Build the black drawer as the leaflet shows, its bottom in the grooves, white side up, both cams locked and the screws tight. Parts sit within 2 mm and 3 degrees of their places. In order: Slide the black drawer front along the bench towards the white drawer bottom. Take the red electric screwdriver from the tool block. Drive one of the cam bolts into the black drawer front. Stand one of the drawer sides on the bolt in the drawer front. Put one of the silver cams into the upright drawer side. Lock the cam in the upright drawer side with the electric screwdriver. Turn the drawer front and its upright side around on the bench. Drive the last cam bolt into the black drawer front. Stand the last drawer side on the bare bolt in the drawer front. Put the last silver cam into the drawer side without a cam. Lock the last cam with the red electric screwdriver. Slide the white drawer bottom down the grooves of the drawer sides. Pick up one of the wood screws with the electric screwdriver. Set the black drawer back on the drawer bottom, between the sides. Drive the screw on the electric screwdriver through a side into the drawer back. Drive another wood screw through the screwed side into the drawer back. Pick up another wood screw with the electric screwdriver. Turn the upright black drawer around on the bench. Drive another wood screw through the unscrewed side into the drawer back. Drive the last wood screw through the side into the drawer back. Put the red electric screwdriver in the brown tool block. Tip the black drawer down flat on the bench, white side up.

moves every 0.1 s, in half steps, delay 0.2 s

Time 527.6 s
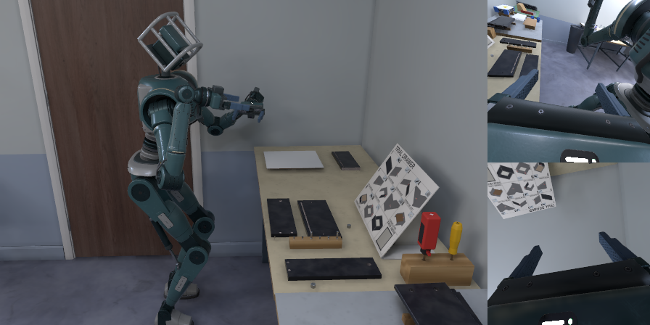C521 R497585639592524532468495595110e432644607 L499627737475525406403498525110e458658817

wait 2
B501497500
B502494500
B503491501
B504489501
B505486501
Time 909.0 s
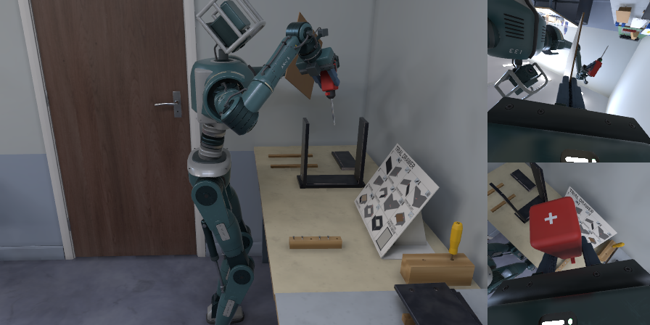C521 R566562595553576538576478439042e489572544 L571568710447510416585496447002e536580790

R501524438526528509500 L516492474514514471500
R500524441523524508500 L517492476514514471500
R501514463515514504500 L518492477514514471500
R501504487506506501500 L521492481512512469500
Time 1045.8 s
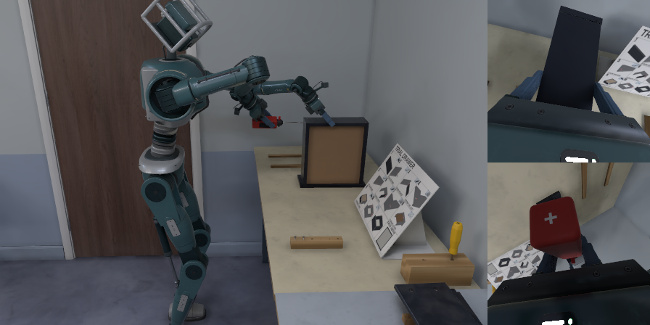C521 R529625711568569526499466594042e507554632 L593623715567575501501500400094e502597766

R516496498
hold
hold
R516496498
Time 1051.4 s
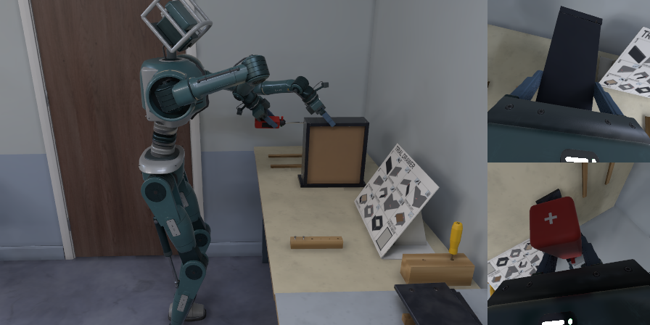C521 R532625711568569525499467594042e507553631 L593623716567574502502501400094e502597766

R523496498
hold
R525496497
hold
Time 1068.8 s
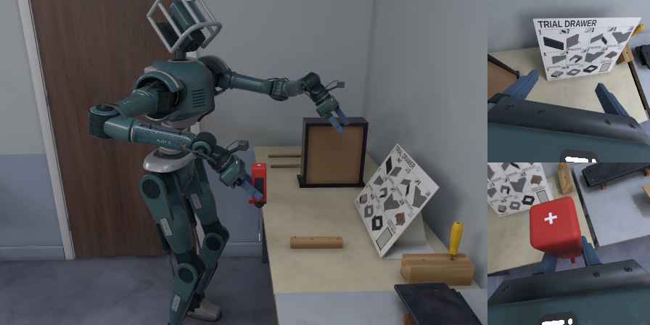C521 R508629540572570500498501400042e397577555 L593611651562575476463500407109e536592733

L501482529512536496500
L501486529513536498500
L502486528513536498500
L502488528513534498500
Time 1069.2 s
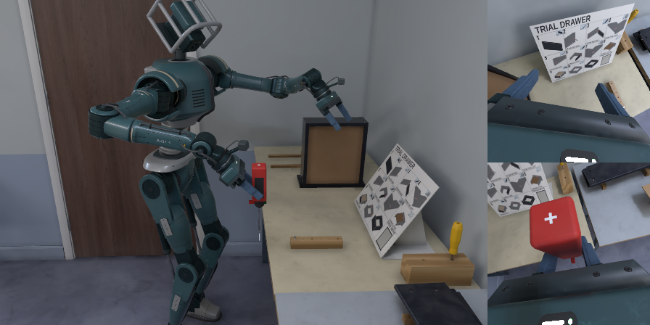C521 R508629540572570500498501400042e397577555 L594608656556576469443509418109e537590740

L501488526512534496500
L500488527512534496500
L501490529513536498500
L501492529513536498500
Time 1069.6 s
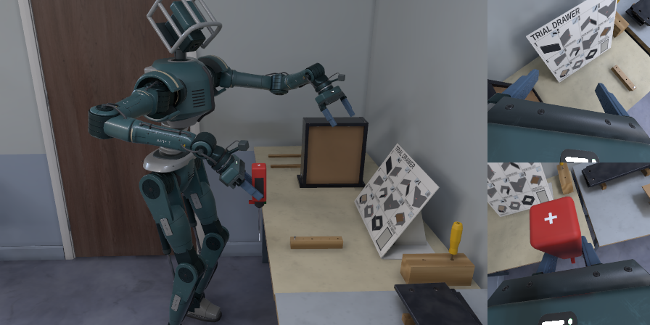C521 R508629540572570500498501400042e396577555 L594605662549579463425517436109e537588747

L501494529513534498500
L502494530513534498500
L501494529513536498500
L501496529513536498500
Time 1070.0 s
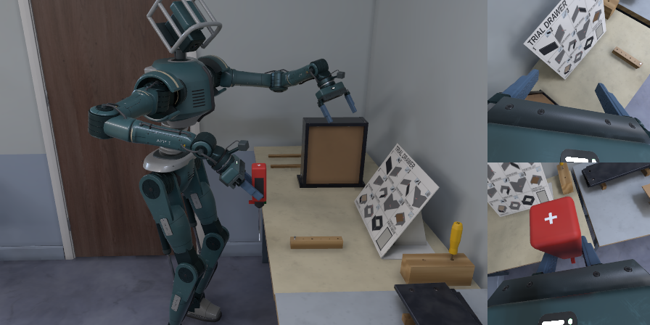C521 R508629540572570500498501400042e396577555 L594604668540582460412524460109e536586751

L499496530512534496500
L500498532512534496500
L500498532513534498500
L501498529513536498500
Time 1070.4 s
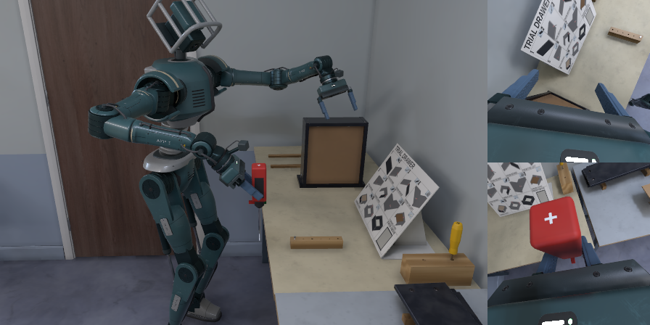C521 R508629540572570500498501400042e396577555 L594603674531585458405528486109e536584755

L501500529513536498500
L500502532513534498500
L500504532513534498500
L500504532512536496500
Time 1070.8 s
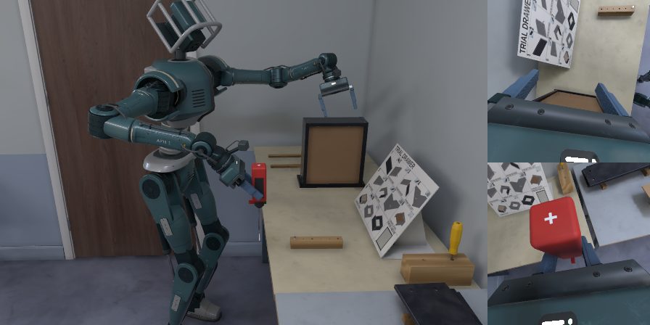C521 R508629540572570500498501400042e396577555 L594603681522589460405529514109e536582755

L502504530512534496500
L500506532513534498500
L500506532513534498500
L500508532513534498500
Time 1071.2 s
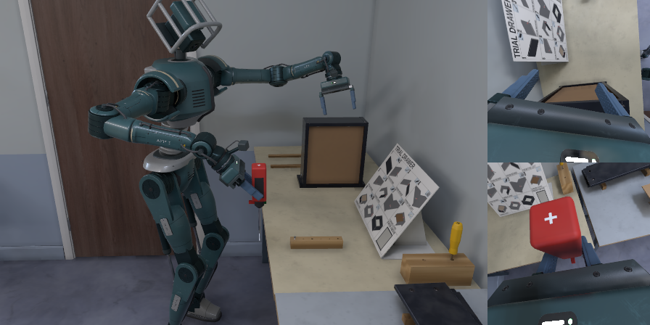C521 R508629540572570500498501400042e396577555 L594604687514592464413528540109e536581756

L501508533513534498500
L503508532513536498500
L503510532513536498500
L500512532512534496500
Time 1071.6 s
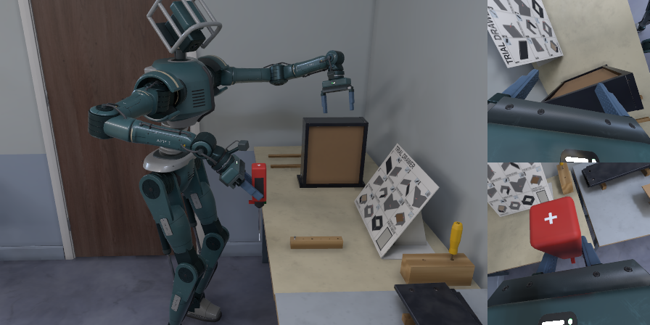C521 R508629540572570500498501400042e396577555 L595606694506595471427524564109e536579755

L501512533512534496500
L501512533513534498500
L503512532513534498500
L503514532515536497500
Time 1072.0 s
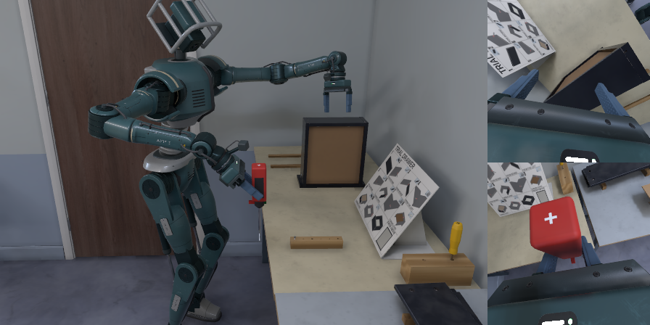C521 R508629540572570500498501400042e396577555 L595608701502598479446518582109e536578755

L501516533512536496500
L501516533513534498500
L503516535513534498500
L503516532513534498500
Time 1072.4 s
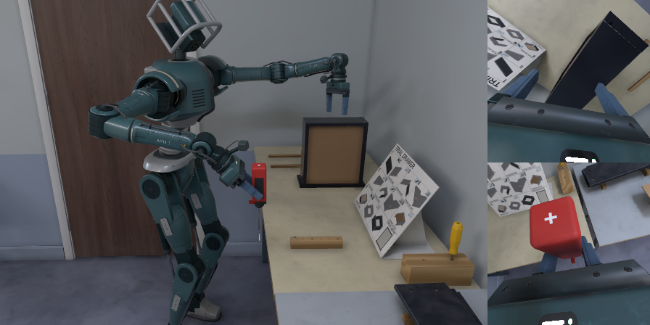C521 R508629540572570500498501400042e397577555 L596612708499599489469510595109e536578755

L504518534512534496500
L505518531512532496500
L502512520509520499500
L500504507
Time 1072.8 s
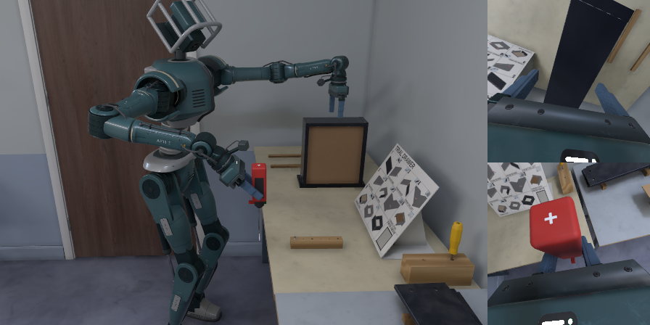C521 R508629540572570500498501400042e397577555 L597615715500600499494501600109e535578757

L500500500500502500500
hold
hold
L494522499
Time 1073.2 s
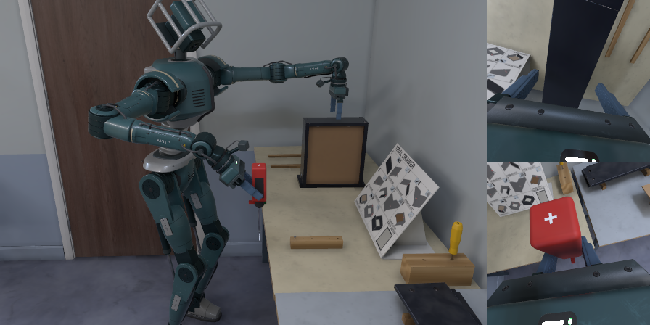C521 R508629540572570500498501400042e396577555 L597616716500600500498500600109e535578757

L490544497500502500500
L493550497
L497540500500502500500
L498522501
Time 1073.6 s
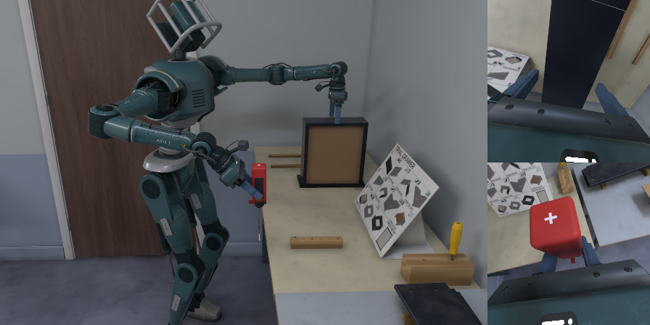C521 R508629540572570500498501400042e396577555 L596623715500600500499500600109e535581758

hold
hold
L500500500500500500460
L500500500500500500460
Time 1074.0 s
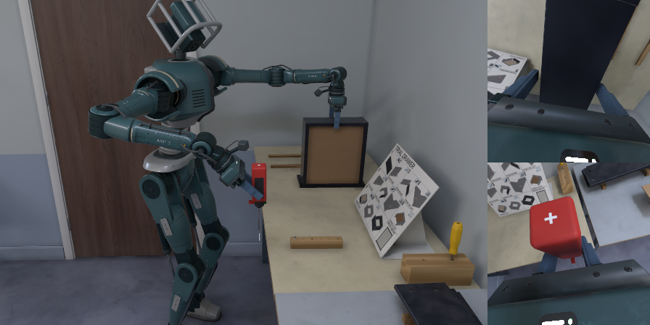C521 R508629540572570500498501400042e396577555 L596626715500600500499500600109e535582758

L500500500500500500460
L500500500500500500460
L500500500500500500490
L500500500500500500490
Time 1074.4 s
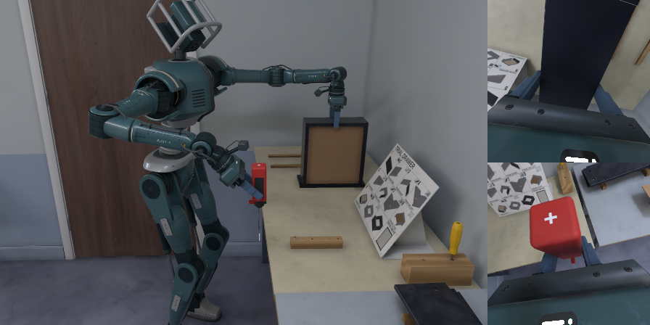C521 R508629540572570500498501400042e397577555 L596626715500600500499500600094e535582758

L500500500500500500490
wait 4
L500486500
L502472499
L502460499
L499456498
L499466498
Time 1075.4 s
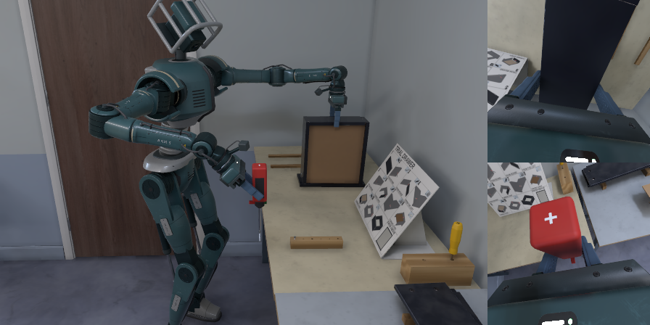C521 R509630540572570500498501400042e397577555 L596623715499600501499499600094e535581758

L497472500
L498480501499500498500
hold
hold
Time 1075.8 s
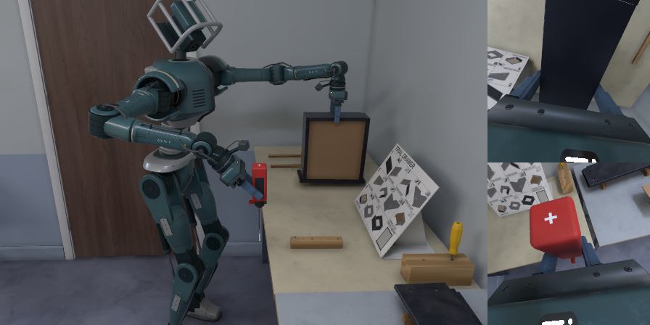C521 R509629540572570499498501400042e396577555 L596619715499600500499500600094e535579758

hold
hold
hold
hold
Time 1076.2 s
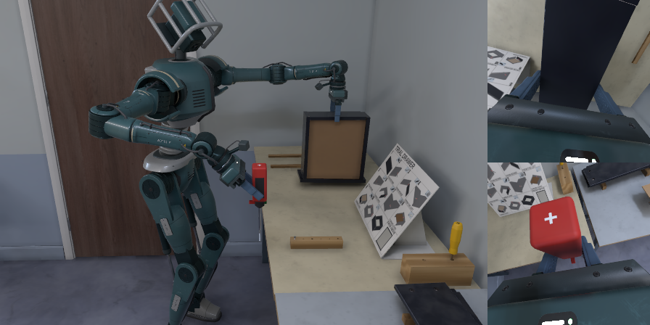C521 R509629540572570499498501400042e396577555 L596619715500600500499500600094e535579758

hold
L496488501500474500500
L496488501500446500500
L498490501502436499500
L498490501502440499500
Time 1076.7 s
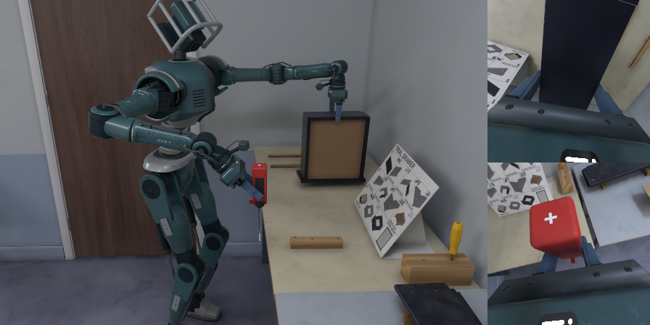C521 R509630540572570500498501400042e396577555 L596619715499600500479500598094e535579758

L497490500500442500500
L497490500500440500500
L497490500500440500500
L497490500502440499500
